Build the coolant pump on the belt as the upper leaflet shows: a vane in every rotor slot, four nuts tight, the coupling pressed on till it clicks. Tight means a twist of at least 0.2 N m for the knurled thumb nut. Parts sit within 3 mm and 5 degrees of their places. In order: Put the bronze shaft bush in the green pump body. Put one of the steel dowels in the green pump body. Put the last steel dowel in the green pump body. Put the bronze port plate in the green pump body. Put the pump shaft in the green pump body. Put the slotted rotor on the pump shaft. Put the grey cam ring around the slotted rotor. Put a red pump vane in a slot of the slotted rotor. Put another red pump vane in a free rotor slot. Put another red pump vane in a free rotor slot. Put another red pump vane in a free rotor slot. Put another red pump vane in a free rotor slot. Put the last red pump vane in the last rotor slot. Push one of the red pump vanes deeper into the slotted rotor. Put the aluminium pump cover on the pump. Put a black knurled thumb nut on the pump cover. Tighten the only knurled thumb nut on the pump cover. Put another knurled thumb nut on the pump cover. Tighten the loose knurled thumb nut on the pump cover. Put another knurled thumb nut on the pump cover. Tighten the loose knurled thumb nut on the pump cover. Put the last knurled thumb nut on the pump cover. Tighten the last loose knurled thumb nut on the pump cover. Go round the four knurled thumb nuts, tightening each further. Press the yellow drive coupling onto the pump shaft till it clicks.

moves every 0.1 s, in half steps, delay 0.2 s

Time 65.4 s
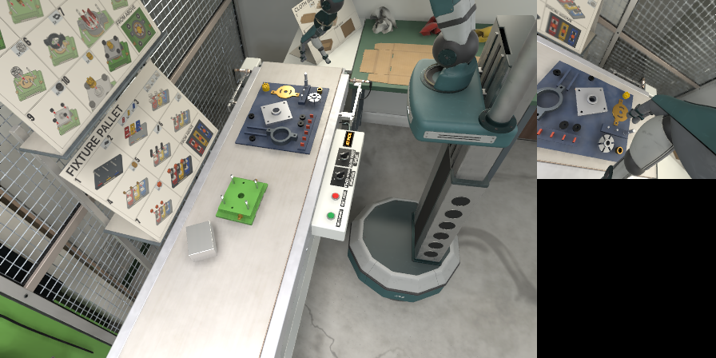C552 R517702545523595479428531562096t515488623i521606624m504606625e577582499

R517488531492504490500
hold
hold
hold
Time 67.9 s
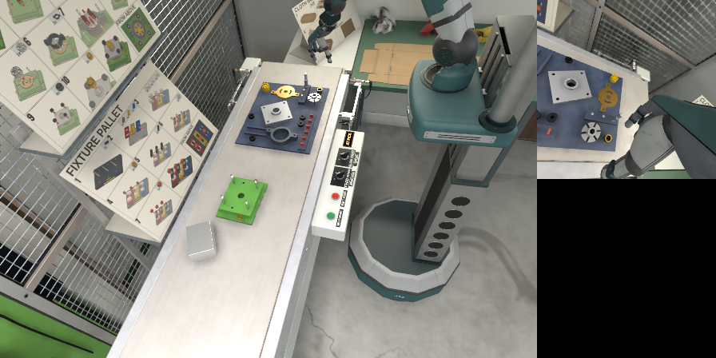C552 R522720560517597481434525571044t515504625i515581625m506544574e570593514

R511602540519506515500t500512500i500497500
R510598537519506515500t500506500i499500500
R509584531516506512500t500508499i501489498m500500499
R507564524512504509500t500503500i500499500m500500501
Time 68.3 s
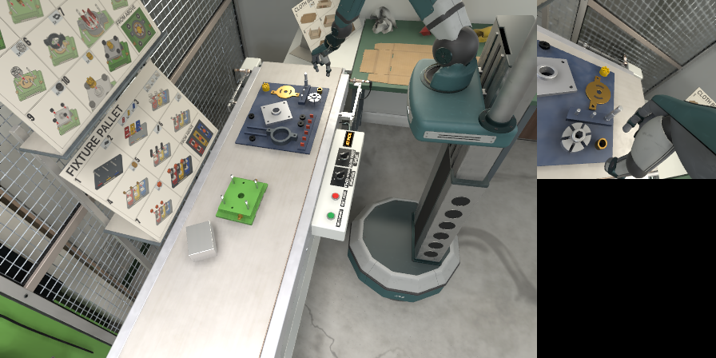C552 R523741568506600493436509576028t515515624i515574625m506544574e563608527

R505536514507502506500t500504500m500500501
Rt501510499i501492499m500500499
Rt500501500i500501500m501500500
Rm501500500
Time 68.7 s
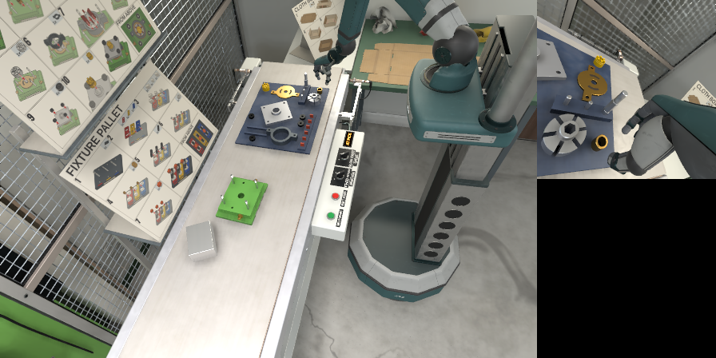C552 R524752572500600500437501578022t515520624i516572625m506544574e561616532

R498502500i499506501m500500501
R488512491500496500500
R479522483500494500500
R483534484
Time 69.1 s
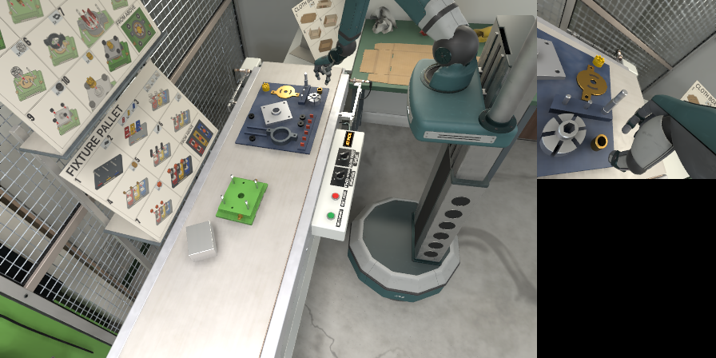C552 R523753572500600500437500578021t515521624i515572625m507544574e561616532

R490542491500498500500
R496538499
R498528500
R500514500
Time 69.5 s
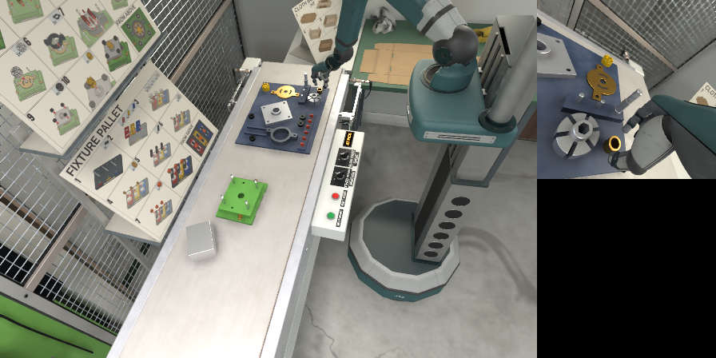C552 R521760570500600500435500576022t515521624i515572626m506544574e557623533

R500506498
hold
hold
Rt500505500i500494500
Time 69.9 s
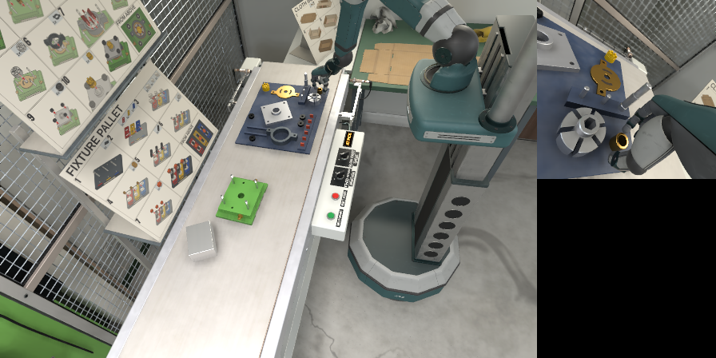C552 R520763570500600500435500576022t515521624i515572626m506544574e557625534

hold
Ri500494500
Rt500504500i500494499
Rt500504500i500494500
Ri500495500
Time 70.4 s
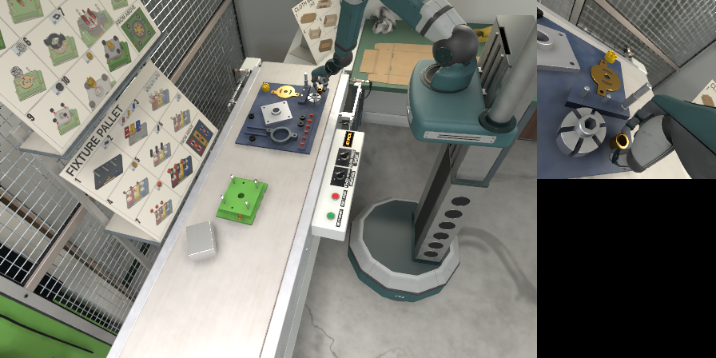C552 R520763570500600500435500576014t516526624i515566626m506544574e557625534

Rt499500500i500499500
Rt500506499i501494498m500500499
Rt501512497i502489496m500500497
Rt501516496i502486495
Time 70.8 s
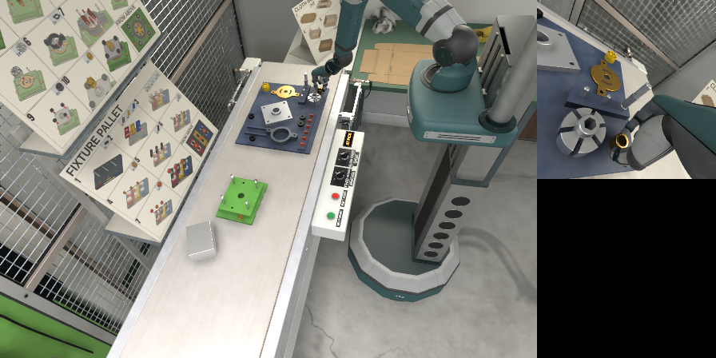C552 R520763570500600500435500576011t515527624i515563626m506544574e557625533

Rm500500497
Rt502516495i502485495m500500497
Rm500500497
Rm500500497
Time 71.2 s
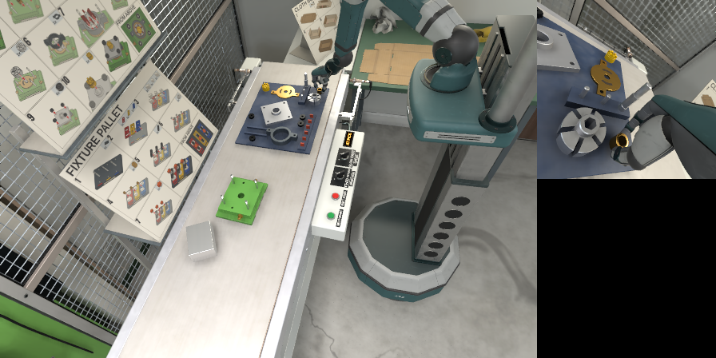C552 R520763570500600500435500576009t515529624i516562625m506544570e557625534

Rm500500497
R500488500
R500466500t501515496m500500497
R496442491502498500500
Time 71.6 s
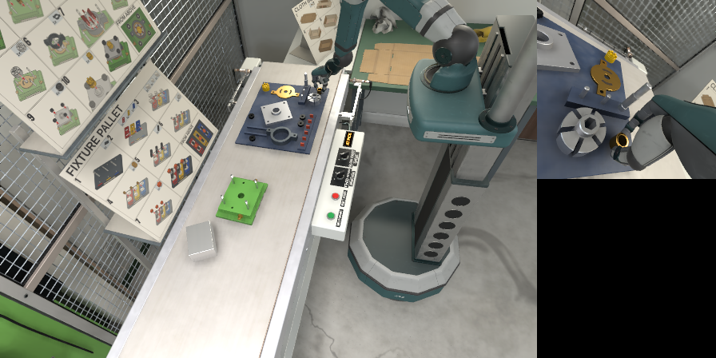C552 R520762570500600500435500576009t516529624i515562625m506544567e557624533

R487426476500494500500m500500497
R474424455500488500500
R458434433500484500500
R450446414500478500500m500501499
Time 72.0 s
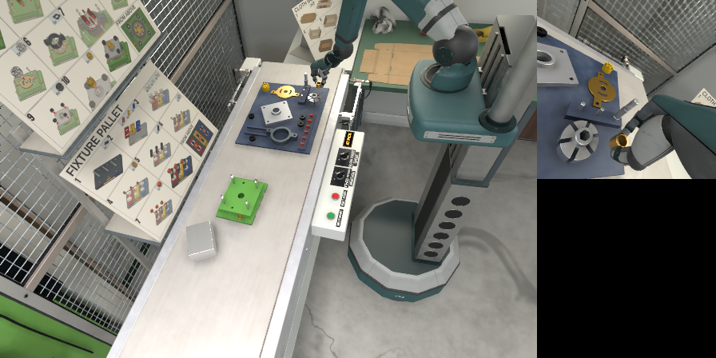C552 R518748565500600500432500573009t515529624i515562625m507544564e559612527

R446456407498476500500
R442464404498476500500
R441474400498474500500
R440482398500474500500
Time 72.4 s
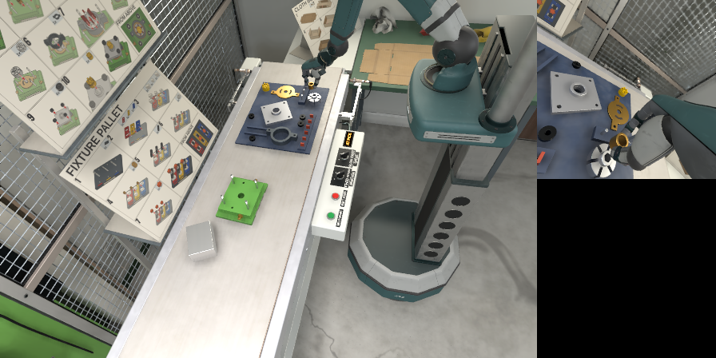C552 R508739547500600500421500561010t515529624i515562625m507545563e556603514

R438490397500474500500
R438496397500474500500
R438498395500474500500
R438498395498474500500
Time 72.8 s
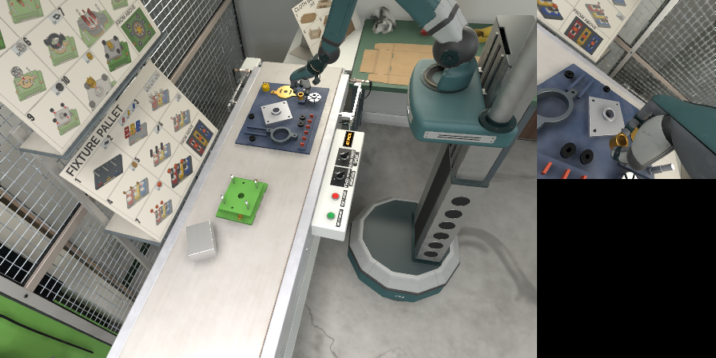C552 R497736530500600501412500547010t515529624i515562625m507545563e553601506

R438498395498474500500
R440498396500476502500
R441498394500476502500
R440496396500476502500
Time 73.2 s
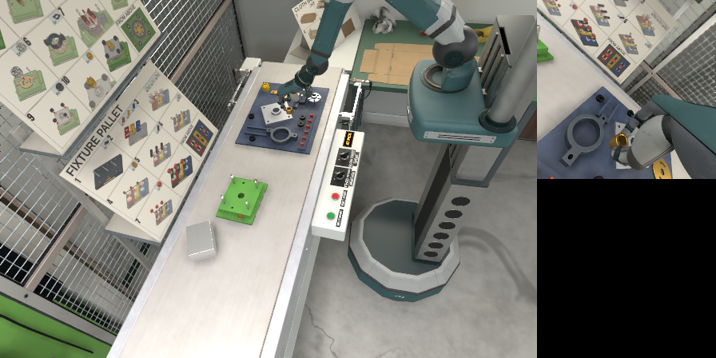C552 R485736509501600500405500530010t515529624i515562625m507545563e547602495

R440496396500476500500
R440498396498478500500
R442498396498480500500
R442496396500480502500
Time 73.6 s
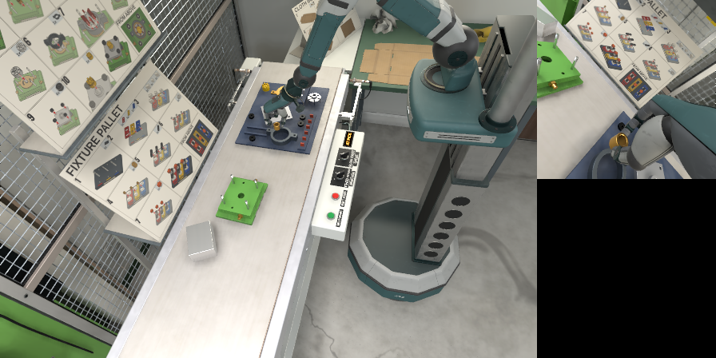C552 R471735486500600500401500511010t515529624i515562625m507545563e541605482

R442496396500480502500
R442494396500480502500
R442496396500480500500
R442494398500482500500
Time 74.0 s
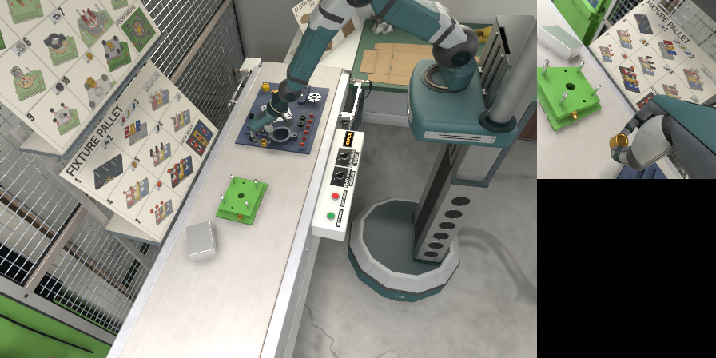C552 R459734465500600500400500497010t515529624i515562625m507545563e538609471

R444492399500484500500
R444490399500484502500
R443488400500486502500
R451488411500488502500
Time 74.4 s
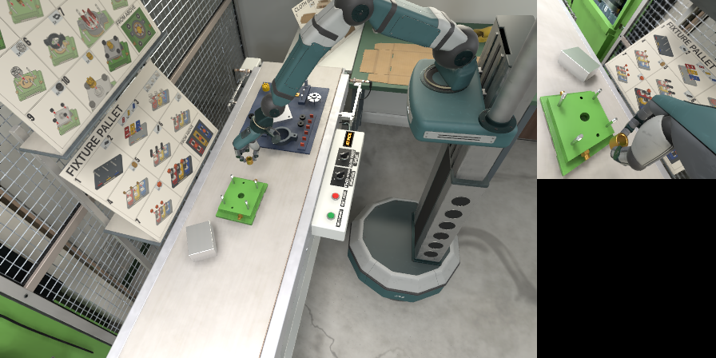C552 R447733445500600500401500484010t515529624i515562625m507545563e534616462

R460490427500490502500
R474492453500494502500
R489496477
hold
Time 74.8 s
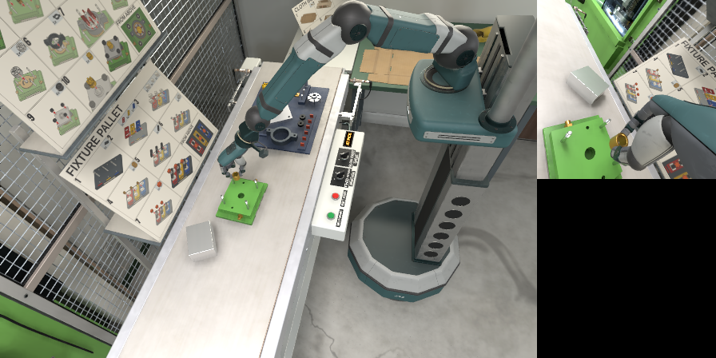C552 R439731431500600500403500477010t515529624i515562625m507545563e532621457

hold
R500498500500500500500
hold
hold
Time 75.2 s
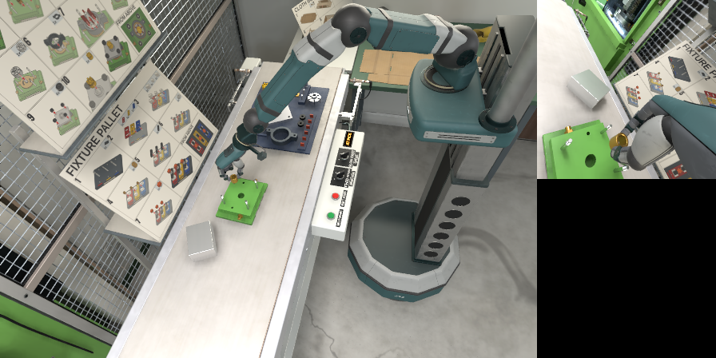C552 R438731429500600500403500476010t515529624i515562625m507545563e532623455

R503522505
R506548508
R506576508
R505588505
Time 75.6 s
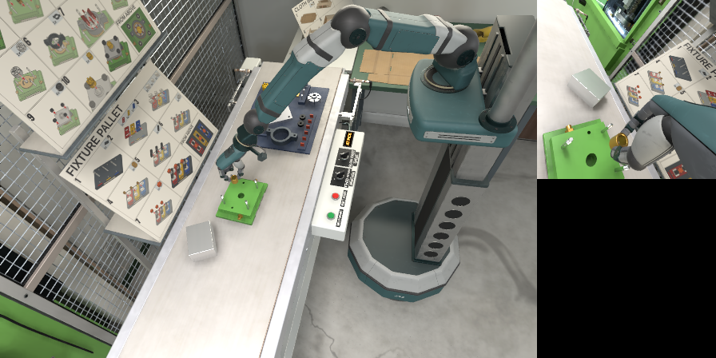C552 R439734429500600500403500476010t515529624i515562625m507545563e532623455

R503584503
R501564502
R500534500
hold
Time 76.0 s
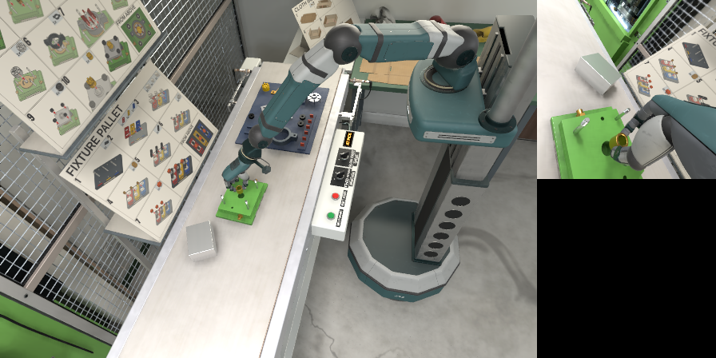C552 R439752430500600500403500477010t515529624i515562625m507545563e527637455

R500498500
hold
R500500502
R498508501
R498516501
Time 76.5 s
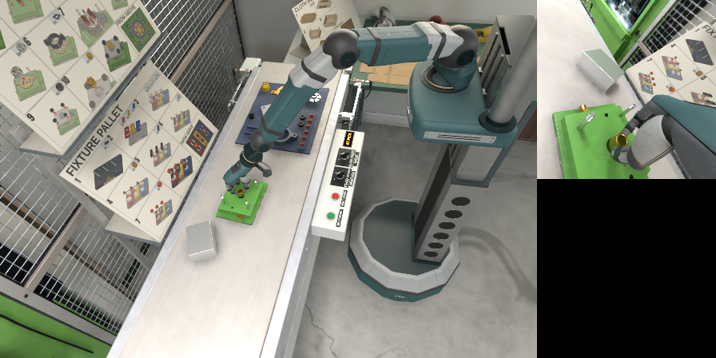C552 R440753430500600500403500477010t515529624i515562625m507545563e527638455

R500516500
R500512500
hold
hold
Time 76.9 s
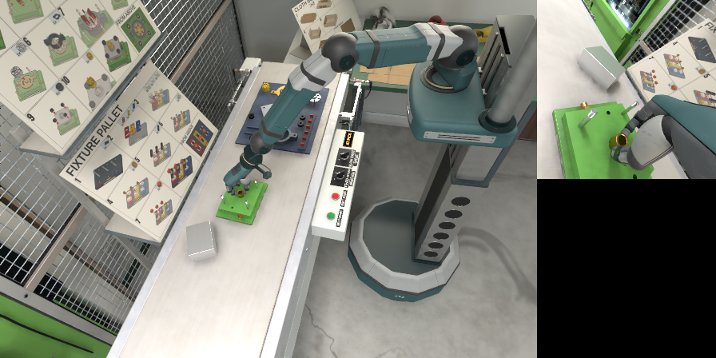C552 R439756430500600500403500477010t515529624i515562625m507545563e526641455

hold
R500502500
R500506500
R500508500
R500506500
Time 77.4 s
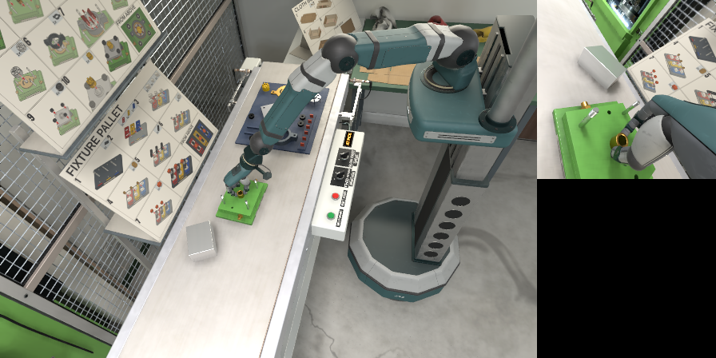C552 R439757430500600500403500477010t515529624i515562625m507545563e526641455

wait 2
Rt501508498i501493498
Rt501500500i500500501
Rt500498500i500502500
Rt500496500i500504500
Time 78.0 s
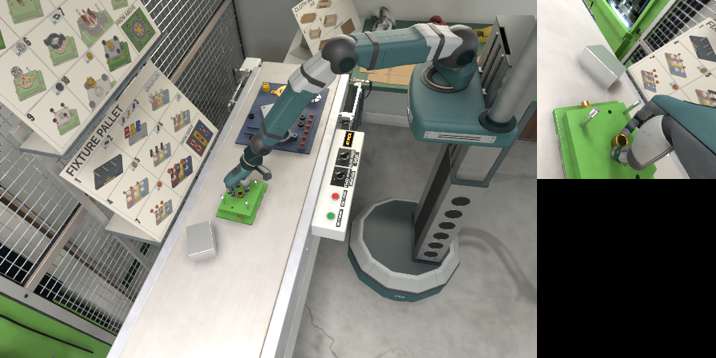C552 R439757430500600500403500477010t515528624i515562625m507545563e526642455

Rt500495500i500508500m500500502
R501504502t500495500i500509500m500497504
Rt500495500i500509500m500500505
Rt499496500m500500506
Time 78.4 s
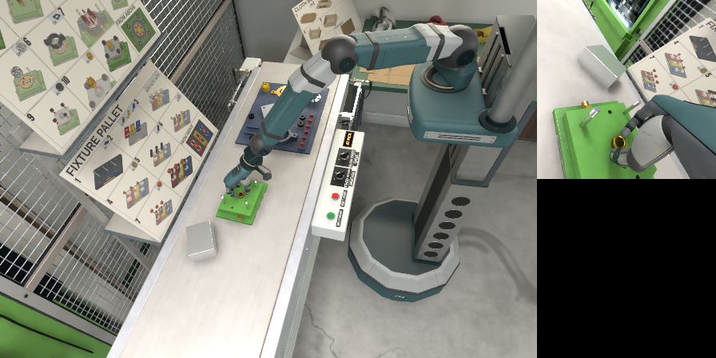C552 R439757430499600500403500477016t516524624i516566625m507545564e526642455

R500504500i499504500m500500506
Rt499500500i499501500m500500506
R502498500t500506500i500496500m500500503
R501486502t501513498i501489498m500500498
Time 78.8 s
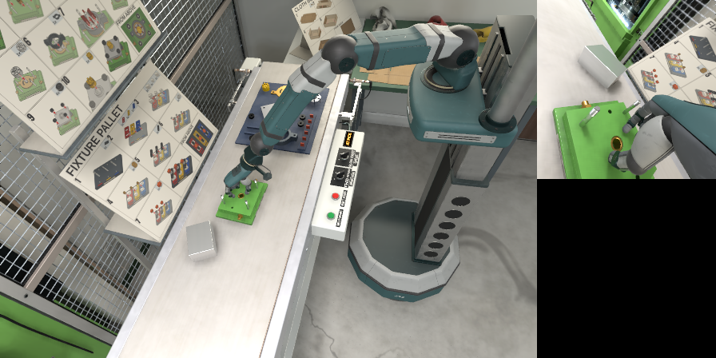C552 R439757430499600500403500477022t515521624i515573625m507543571e526642454

R500466502t501516497i502485497
R500444500t500497501i500502501m500500502
R507434512500502500500i499507502m500500502
R519432535500504500500
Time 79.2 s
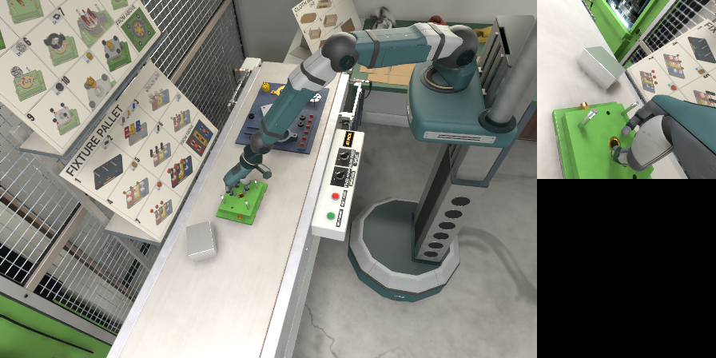C552 R439753430499600500403500477003t516534622i516562623m507543571e527636455

R531444563502506499500m499500501
R542464586504506499500t500498500
R547482599506508499500m500500501
R550490604506510501500
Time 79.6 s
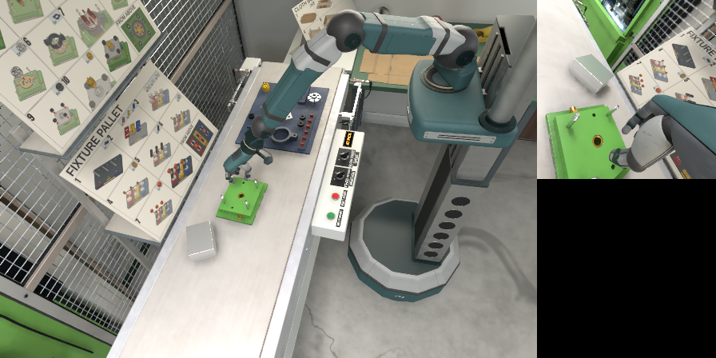C552 R444740439499600501402499480018t515524625i515570625m506543573e531622460

R550492604504510501500
R550494604506510499500
R550498604506512499500
R549500606504512499500
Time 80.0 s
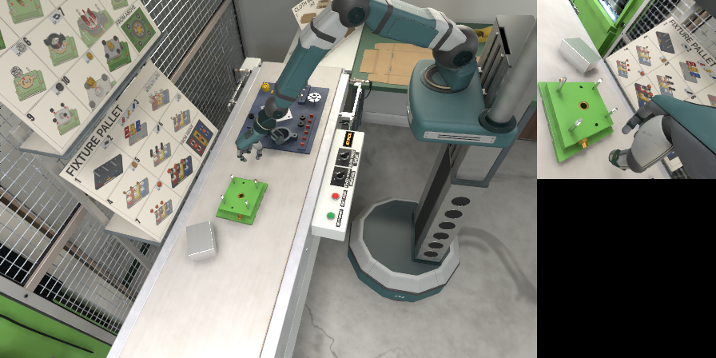C552 R454738460498600505401499487019t515523625i515570625m507543574e535614470

R549500606504514499500
R549500606506514499500
R551502606506514499500
R549500606506514499500
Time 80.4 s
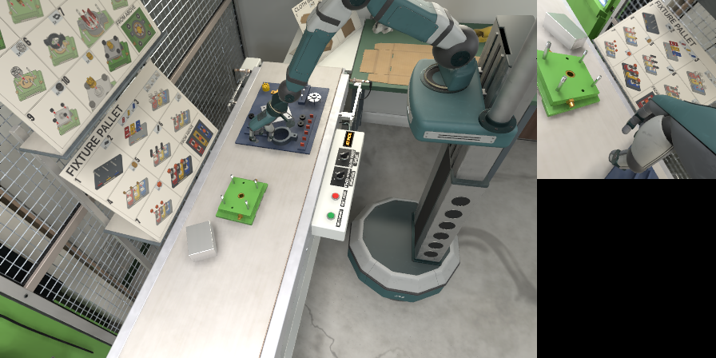C552 R463738478499600508400499495019t515523625i515570625m507543574e537610477

R549500606504516499500
R551500608505516497500
R551500608506516499500
R549500606506516499500
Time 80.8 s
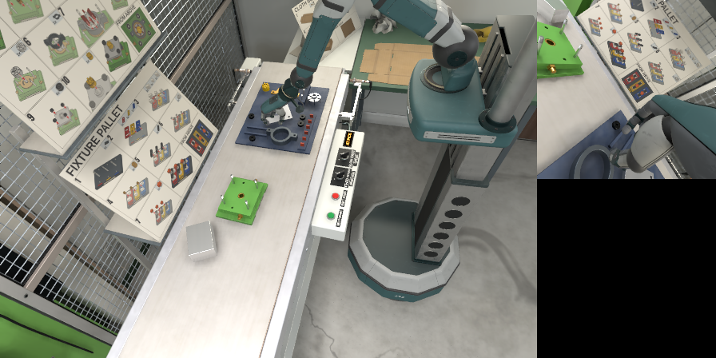C552 R474738502500599512400500507019t515523625i515570625m507543574e542606490

R551504606504518499500
R551508606505518497500
R552516604505518497500
R550524604506516499500
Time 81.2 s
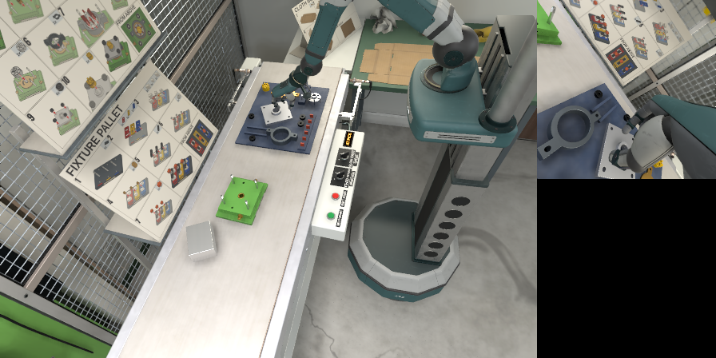C552 R484738524503599515402500519019t515523625i515570625m507543574e546606501

R550532604506516499500
R549538600504516499500
R543536588504514499500
R535530572504512499500
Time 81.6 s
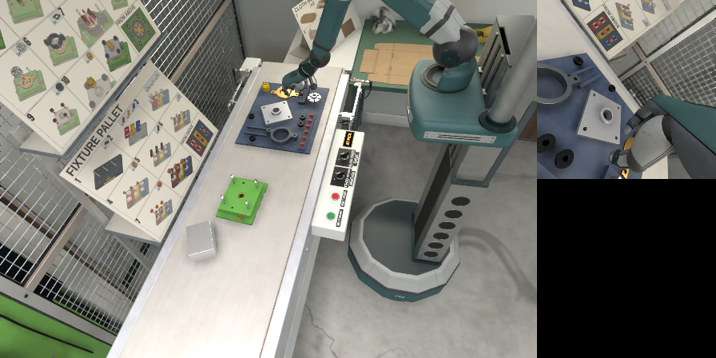C552 R493743542505598518404500529019t515523625i515570625m507543574e548609510

R524520549
R513508524
hold
R501498502500500500500
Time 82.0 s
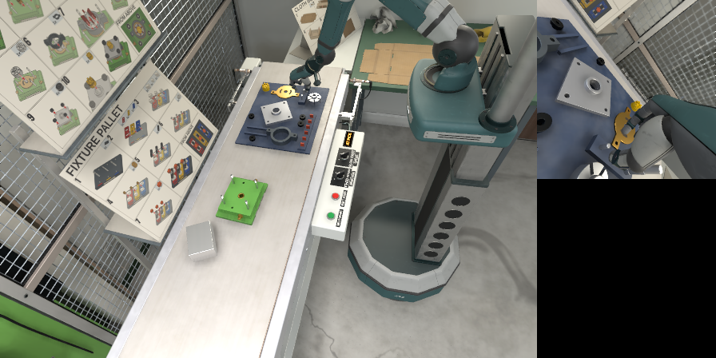C552 R500749557508598520407500538019t515523625i515570625m507543574e550615519

hold
R498508500t500506500i500495500
R497522495
R497530493i500495500
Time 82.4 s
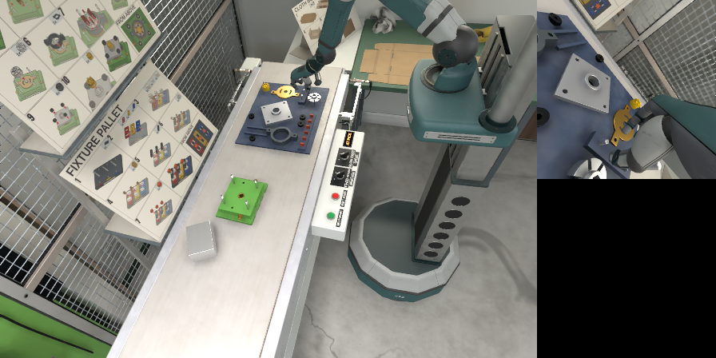C552 R501749557508598520407500538018t515523625i515570625m507543574e549616520

R499532496t500502499i500497499
R498530500t500507498i501493498m500500499
R500526500t500503499i500497499m499500500
R500516498t501507498i501493498m500500498
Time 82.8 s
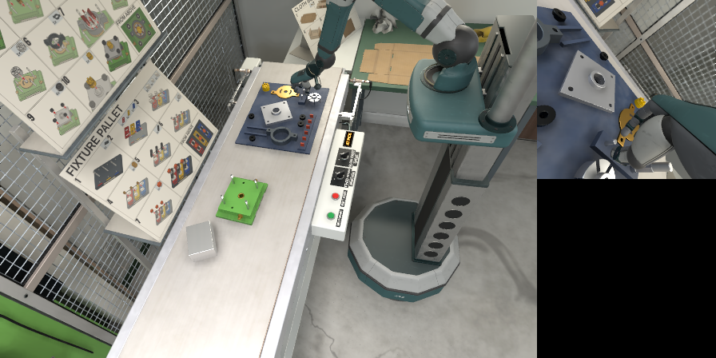C552 R500755557508598520407500537010t515529624i515565625m507543574e548619521

R500508498t501510497i501489497m500500497
Rt501511497i502489497m500500497
Ri501492498m500500497
Rt500503500i500497500m500500497
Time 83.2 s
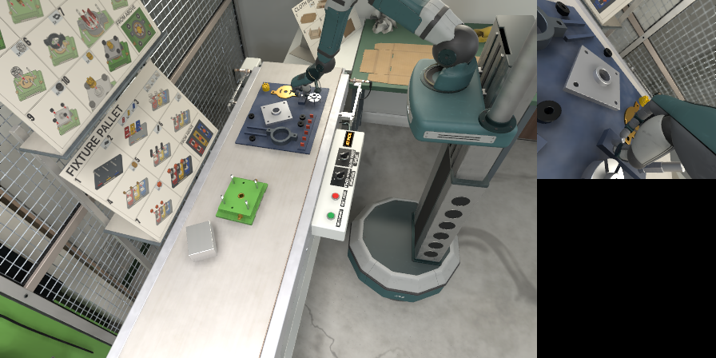C552 R500758557508598520407500537000t516536622i516557623m506543572e546623521

Rt501506498i501494498m500500497
Rt500508497i501493497m500500497
Rt501511497i502490497m500500497
Rm500500497
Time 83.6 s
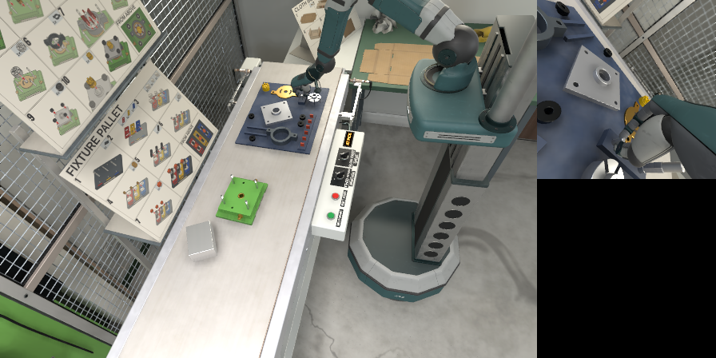C552 R500758557508598520407500537000t516537622i516556623m506544568e546623521

Rt501510497m500500497
Rt501511497i501489496m500501498
Ri501488496m500501498
R500488500
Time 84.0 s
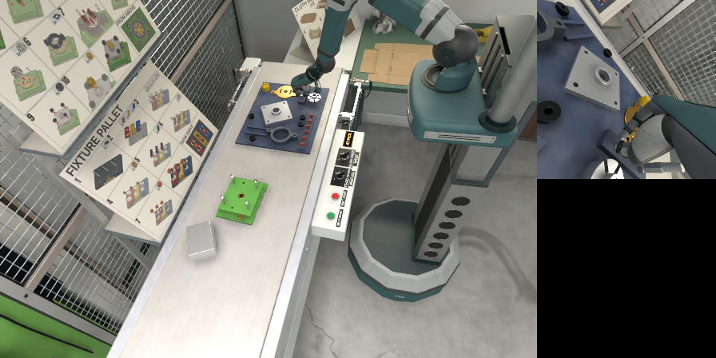C552 R500758557508598520407500537000t516538623i517556624m506544564e546623521

R500468500
R496444493500498500500t501513496i502487495
R490426479500494500500
R479424456500490500500
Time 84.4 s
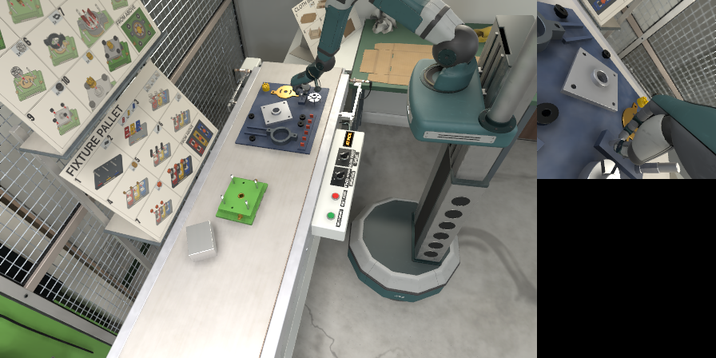C552 R500754556508598520407500537000t516538623i516556625m507545563e548617520

R466434433500484500500
R456448418500480500500
R451456409500478500500
R448466404498478500500
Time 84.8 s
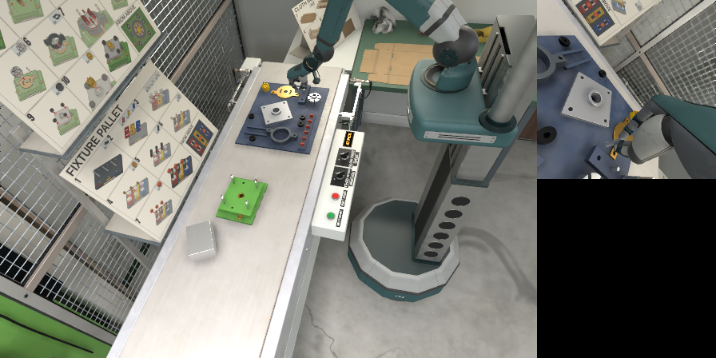C552 R496741548506598521405499531000t515538624i516556625m507545563e550608512

R447474401498476500500
R445482399500476500500
R446490397500476500500
R448496396498476500500
